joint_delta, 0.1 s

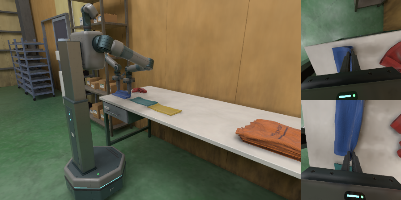R joints 67 9 -100 95 -113 79 0, 488 53 855, -2 0 -100, 100 0 -2, 8. L joints 82 46 -122 110 71 -58 -19, 495 276 855, -3 0 -100, 100 0 -3, 7. Torso joints 852. Base. Camera -644 -1474 1356, 66 69 -30, 72 -69 -1

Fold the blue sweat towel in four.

R514506519528544526512499 L530512502527558469481499 B500500500
